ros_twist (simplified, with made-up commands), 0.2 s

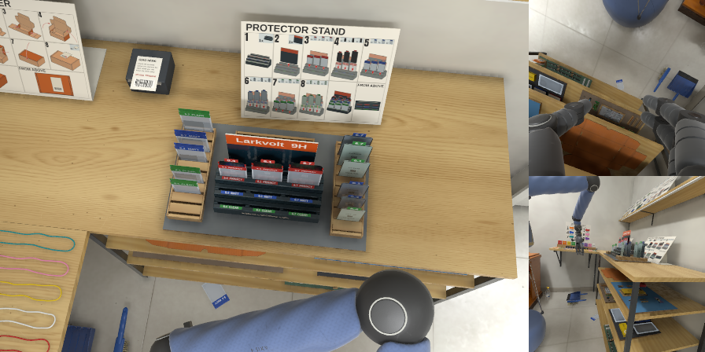R 588 116 854, 14 -3 -99, -27 96 -7, 84, tips 0 -54 177, 15 52 178, -15 53 178. Base. Camera 518 -47 2200, 36 0 -93, 1 -100 0

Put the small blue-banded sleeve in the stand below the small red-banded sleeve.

twist: {linear: {x: 0.000, y: -0.002, z: -0.106}, angular: {x: 0.00, y: 0.00, z: 0.00}}
gripper: {position: 0.084}
thumb: {thumb_x: 0.000, thumb_y: 0.000, thumb_z: 0.000}
index: {index_x: 0.000, index_y: 0.000, index_z: 0.000}
middle: {middle_x: 0.000, middle_y: 0.000, middle_z: 0.000}
cmd_vel: {linear: {x: 0.000, y: 0.000}, angular: {z: 0.00}}
